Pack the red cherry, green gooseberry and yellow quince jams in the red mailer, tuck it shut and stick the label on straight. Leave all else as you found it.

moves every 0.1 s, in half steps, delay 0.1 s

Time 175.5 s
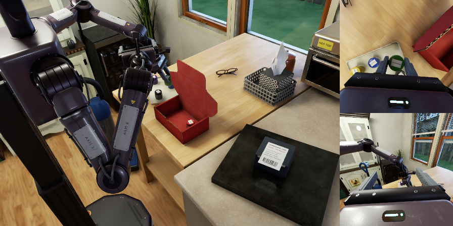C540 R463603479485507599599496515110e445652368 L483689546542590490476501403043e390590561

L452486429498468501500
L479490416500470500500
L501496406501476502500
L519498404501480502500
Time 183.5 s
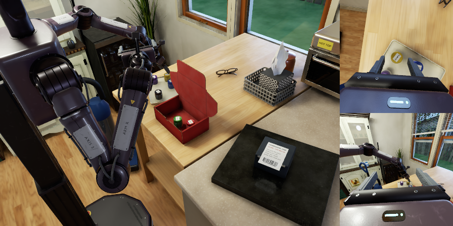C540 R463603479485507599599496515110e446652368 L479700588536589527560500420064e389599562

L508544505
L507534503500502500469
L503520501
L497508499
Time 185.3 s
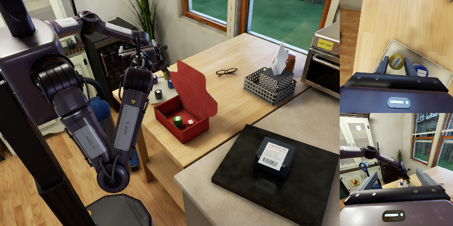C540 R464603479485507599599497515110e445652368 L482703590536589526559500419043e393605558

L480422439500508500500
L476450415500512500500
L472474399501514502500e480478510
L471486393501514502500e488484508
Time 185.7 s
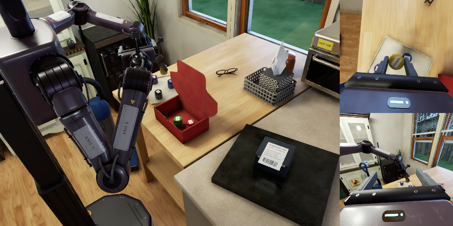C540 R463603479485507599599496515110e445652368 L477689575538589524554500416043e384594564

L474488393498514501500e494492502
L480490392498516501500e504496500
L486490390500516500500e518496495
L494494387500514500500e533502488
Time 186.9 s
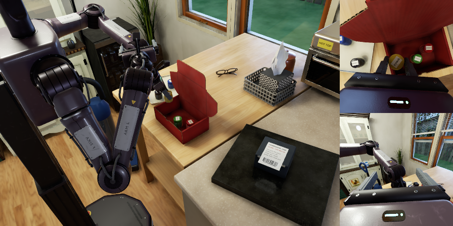C540 R464603479485507599599497515110e446652368 L486687505543590511524500403043e407595549

L508498483
L497498502
hold
hold
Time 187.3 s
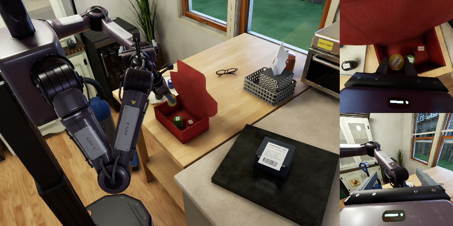C540 R464603479485507599599497515110e446652368 L489687501543590510523500403043e412596544

hold
L497498499
L498498501
hold
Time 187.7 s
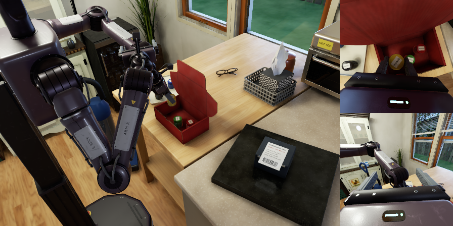C540 R464603479485507599599497515110e446652368 L489687501543590510523500403043e412596544

hold
hold
hold
L512540504500502500500e510516486
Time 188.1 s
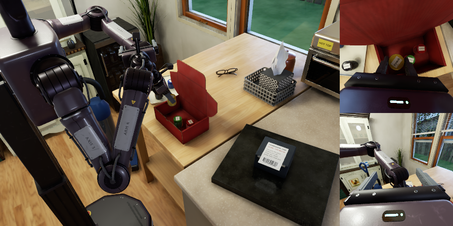C540 R464603479485507599599497515110e446652368 L489687501543590510523500403043e411596544

L525580510
L522590507
L510582505
L501558502
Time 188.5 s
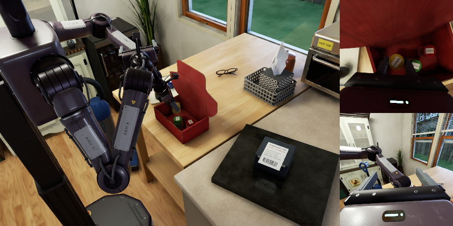C540 R464603479485507599599497515110e446652368 L494704502543590510522500402043e414603540

L496532500501500497513
L494512502
L496502500
hold
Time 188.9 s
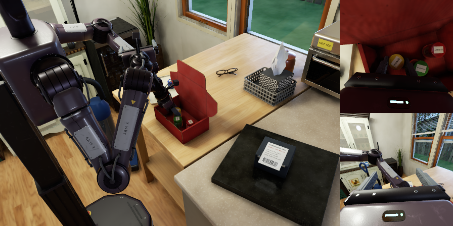C540 R463603479485507599599496515110e446652368 L494710502544589510522500402047e414608538

hold
L498500501
hold
hold
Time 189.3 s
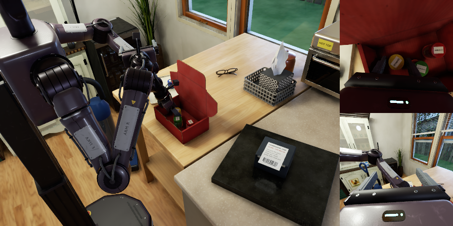C540 R464603479485507599599497515110e446652368 L494711502544589510522500402056e414608538

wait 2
R527522494491496497460 L491454497
R556546487481492493460 L487408494500502500472
R568556484478490493460 L483394504500510500500
R567556485478488493460e556442469 L481402515499518503500
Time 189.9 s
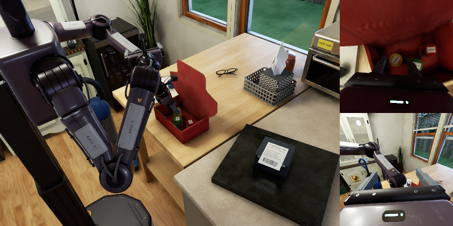C540 R470608477483514597598495518108e450649366 L493701502544589510521500402056e413603541

R565554486477490491460e558428465 L480418527499526503500e468438540
R564554485476490492460e555428474 L479434537501534502500
R564554485478490493464e554422480 L477446541501536502500
R564554485478490493500e553426490 L479450542499536503500
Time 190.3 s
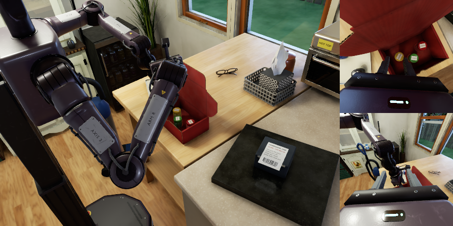C540 R486621474475531592596494528050e462635359 L489683507544590502502501400031e406590550

R566556484477492491500e551434505 L481452541500536504500
R566556484477492491500e550440518 L480452539501536502500
R563558483477490491500e549442528 L480452539501536502500
R560558482478490493500e548450538 L483454540499536503500
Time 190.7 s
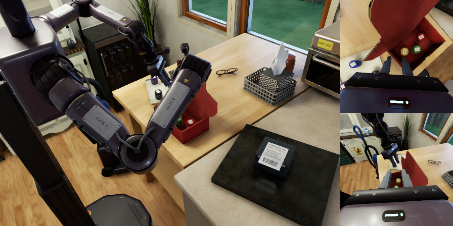C540 R501633471471548583593493536028e472619359 L485672516541591490474501403028e396582557

R562558481477490494500e546454549 L486458540499536503500
R561560484476490492500e545456559 L487462539502536503500
R562558486477490491500e542456565 L491466537502536503500
R561560484477490491500e541454574 L495472537501536502500
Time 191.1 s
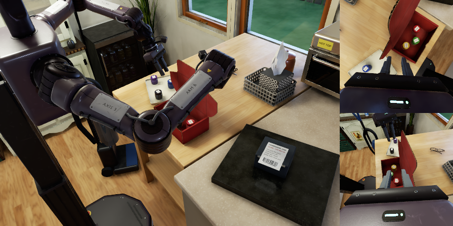C540 R516647466468562571589495545028e482609368 L482663525535592480448501414028e389576560

R563560483477490491500e539450586 L505484533499536503500
R560556485477492491500e534452597 L513498527499534503500
R549546487480494491500e525456591 L519508519501528502500
R537536490484494494500e517456585 L522516512501522502500
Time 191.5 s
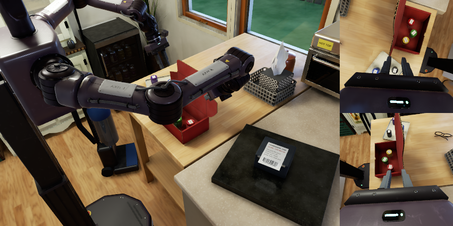C540 R531660463467575558585498552028e490598384 L484660532526592472427500432028e392573558

R531532489487494494500e508464583 L520520509501520502500
R527522490490496495500e504478576 L516516506500516500500
R510510493 L508506505502508499500
L498500501
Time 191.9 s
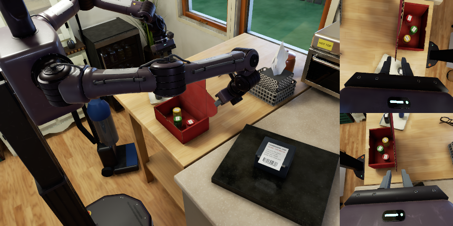C540 R540667461467581548583500556028e492590399 L489664534521593469417499444028e400574553

R490500499499500498500
hold
hold
R493500500
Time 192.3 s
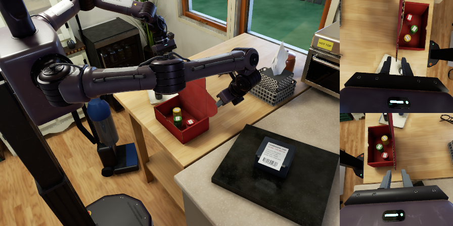C540 R540668460468582548583500556028e492590400 L490664534521593469417500445028e401574552

hold
R490500499
R486498500 L494500502
hold
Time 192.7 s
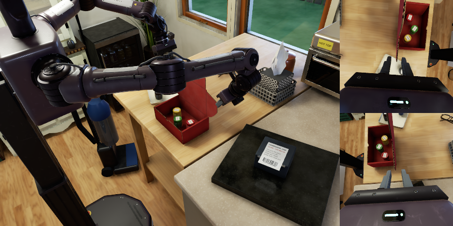C540 R540668460468582548583500556028e492590399 L490664534521593469417500445028e401574552

hold
hold
R493498500
R491502501 L499500498
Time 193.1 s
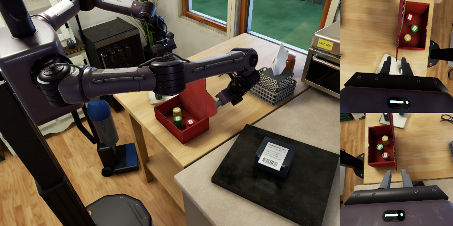C540 R540668460468582548583500556028e492590398 L490664535521593469417500445028e401574552

R490516507 L503508493498500501500
R487532513e499514520 L506518487
R483538518e498514516 L506528487
R481538522e500512512 L505532490
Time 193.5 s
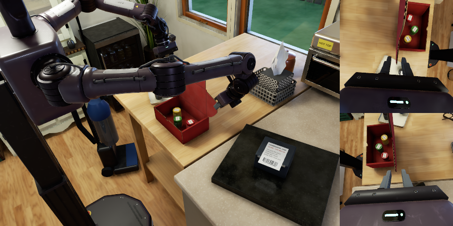C540 R538673462468582548583500556028e492592399 L491667533520593468417499445028e403576551

R479538523e501516513 L502532489
R480530520500500500472e499514517 L502528489499500498472
R484518513 L501518494
R489506505 L496508498
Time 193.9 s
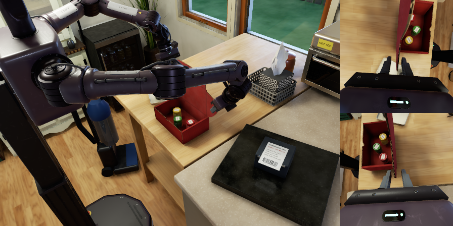C540 R535681467467582547583501556028e492594399 L493674530520593468417499445028e405580550

hold
R494498499
L497498499
hold
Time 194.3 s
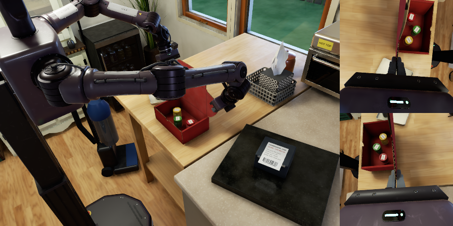C540 R535681467467582547583500556003e492595399 L493675530521593468417499445002e405581550

hold
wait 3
R497498499
R498496501 L496496498
hold
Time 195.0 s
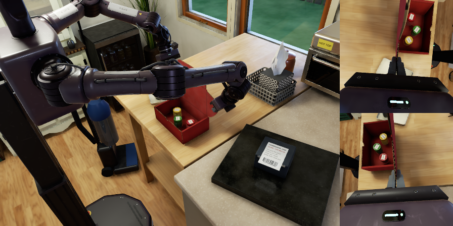C540 R535681467467582547583501556002e492595399 L493675530520593468417499445002e406581549

hold
hold
R489498498500508500500 L492498498500492500500
R488498496500518500500 L491498497500482500500
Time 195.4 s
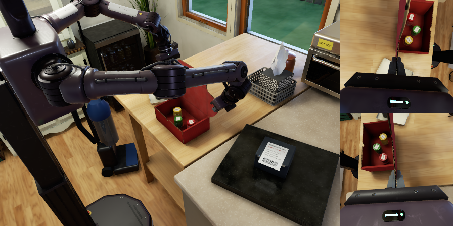C540 R535681467467582547583501556002e492595400 L493675530521593468417499444002e406581550

R483498492500526500500 L488496493500474500500
R480498491500534500500 L486496490500466500500
R478498493500536500500 L486498490500462500500
R480498494500536500500 L489498490500462500500
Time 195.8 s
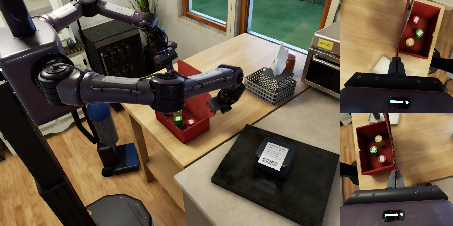C540 R533681466478582552592500539002e490597385 L492674529526593473429500429002e401581553

R479498497500536500500 L489498490498464501500
R480498499500538500500 L492498491498464501500
R481498500500538500500 L491498489500462500500
R481498500502536499500 L491498489500462500500
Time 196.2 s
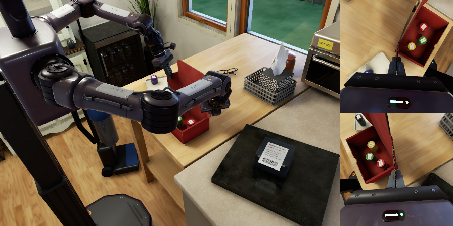C540 R529681465494582556599500511002e485599371 L490674527533593481452500412002e398583556

R478500500503536498500 L491498487501464497500
R476500499504536495500 L489500486501464494500
R477500501506534494500 L487500484503464493500
R477502501506534494500 L489500483503464493500
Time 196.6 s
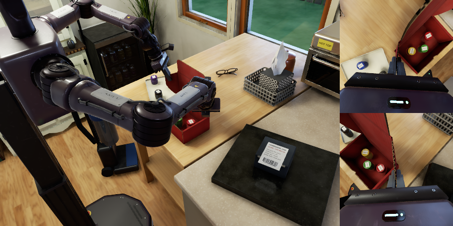C540 R525681465512581557598498482002e481601363 L488675524539592493479502402002e397585557

R478504502507536496500 L492502484502464492500
R479504504507534496500 L492504484502464492500
R480502506507534496500 L493502485502464492500
R480504506507534496500 L495502484500464493500
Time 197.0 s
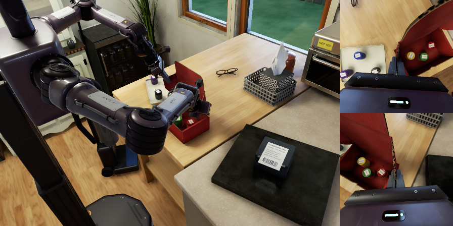C540 R521682466531578555590496456002e478602359 L487675520544589507507504400002e399587556

R481504508508536495500 L495502484499464491500
R481504508509536496500 L495502484499464491500
R482504509509534496500 L495502484499464491500
R482504509508532495500 L496504486499466491500
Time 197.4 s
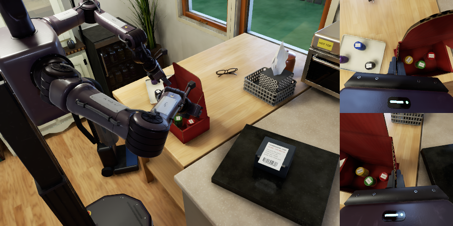C540 R518683467548573549573497432002e478605360 L486676517547586520534503406002e404590552

R482508509513530491500e510518522 L493506485502468484500
R481512508517526486500e505522518 L487510484506474480500
R481514503518518484500 L485512484509482477500
R482516498517510482500 L483514485509488477500e518518476
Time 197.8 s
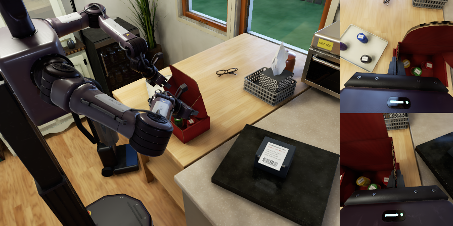C540 R514685469563565542555501417002e480610364 L486678513550580534556500417002e410594546

R483518496517504479500 L481516486514494477500
R487520494515500476500 L482518488515498476500
R488522493516498473500e494554535 L482520490517502475500
R490524492515494471500 L481524493521506474500
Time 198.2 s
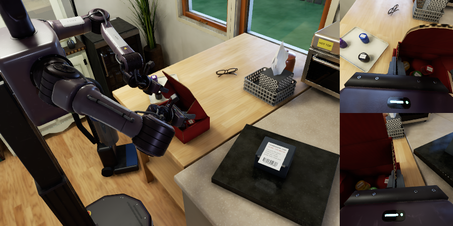C540 R512689468575547546551504414002e480617370 L482682510561565544561497421002e414600541

R489524490512492471500 L481524493521508477518e502542482
R491516494507496481500 L485514495512504485500e494532494
R493506500502498492500 L491506497506500494500e497516499
R496502500 L494500499
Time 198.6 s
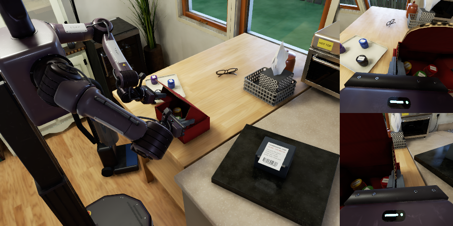C540 R511693466581527553554502416002e478628376 L480686509573547550557499418002e414609537

hold
hold
hold
hold
L476486485e471542519
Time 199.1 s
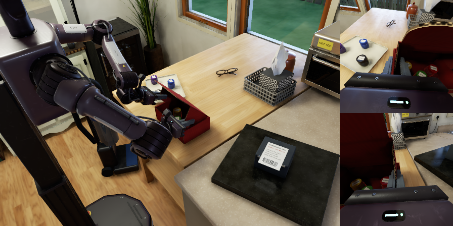C540 R511693466581526553555502416002e477628377 L479687509573547550557499418020e414610537

L457470473498502501500e436580537
R496500500500500500500 L456456491499508503500e440542546
L468446509502516506500e464470552
L484446520501520509500e498396549
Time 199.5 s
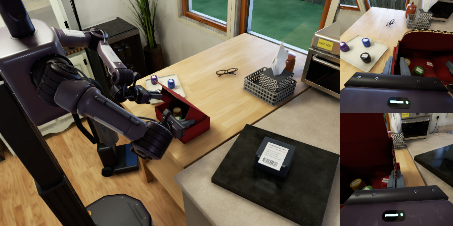C540 R511693466581526553555502416002e477628377 L473681506574548548555499416020e403621544

L497452528501522509500e510338541
L498454534502522511500e500322529
L498452534501526513500e471328521
L502450532500530514540e440358525
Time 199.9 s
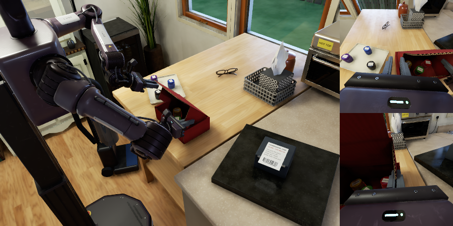C540 R511693466581526553555502416002e477628377 L472670512577553536540504409020e402592554

L506452524498532516540e421408530
L511458514498534516540e416460536
L515464505500534514540e425494535
L516468499500534514536e445512526
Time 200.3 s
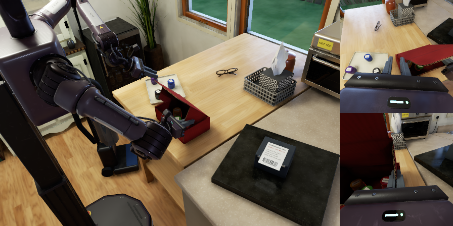C540 R511693466581526553555502416002e477628377 L473661517577562518517507402027e387571560

L518472495501532516500e468504513
L518476491501532516500e488488500
L519480485500534514500e503482493
L520484480500534514500
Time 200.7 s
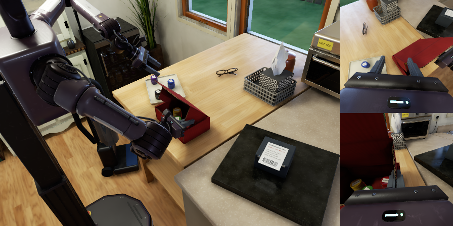C540 R511693466581526553554502416002e477628377 L478655516571571499491508401063e378570563

L521488474500532514500
L521492470501532516500
L523496466501532516500
L526500459500532514500
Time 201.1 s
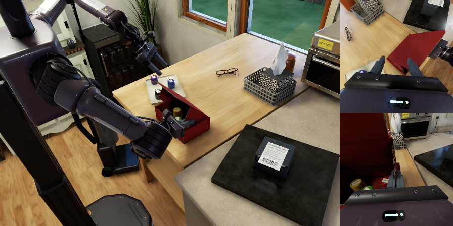C540 R511693466581526553555502416002e477628377 L483652511560578483465506407063e383567560

L528506451500532514500
L529512445501534516500
L530514443501534516500
L530514443500532514500
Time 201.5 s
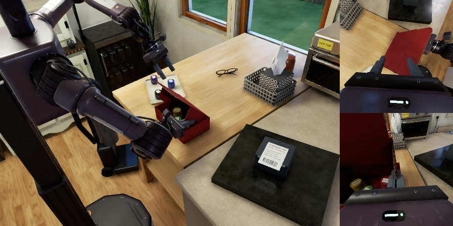C540 R511693466581526553555502416002e477628377 L489654500543585470442501419063e396566553

L530514443500532514500
L529514445501532513500
L521516448500528512500
L510520453499522510500
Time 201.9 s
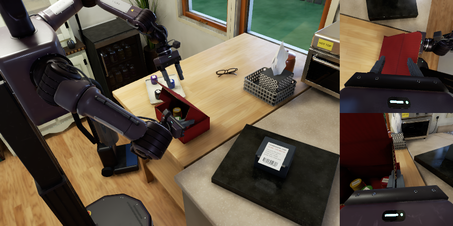C540 R511693466581526553555501416002e477628377 L497657488524589461424493436063e411568539

L493524467502514506500
L478528481501504502500
L475534487
L479540490
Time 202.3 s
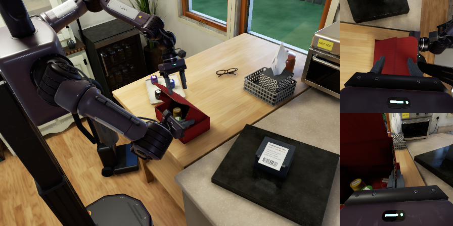C540 R511693466581525554555502416002e477628377 L497662480515590459417489445063e417571532

L487546494
L496546500
L504544507
R497498502498500501514 L513544513
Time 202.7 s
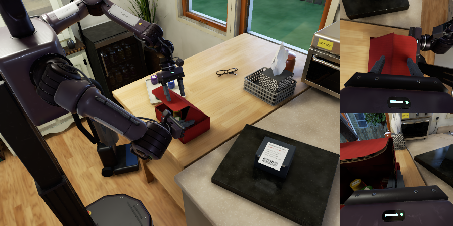C540 R510693466581525553555502416002e477628377 L495671478515590459417488445063e418575533

L519540519
L523536521
L515526516
hold
